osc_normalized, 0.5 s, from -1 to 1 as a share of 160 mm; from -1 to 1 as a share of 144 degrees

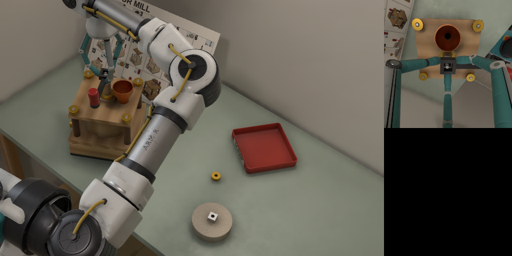R 559 119 261, 0 0 -100, -99 12 0, 29, tips 0 -21 198, 19 11 199, -16 9 198. Camera -316 -581 1272, 61 29 -74, 50 -86 7

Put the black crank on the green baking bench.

[-0.024, -0.631, 0.058, 0.000, 0.000, 0.000, 0.85, 0.000, 0.040, -0.015, -0.044, -0.031, -0.027, 0.044, -0.021, -0.020]
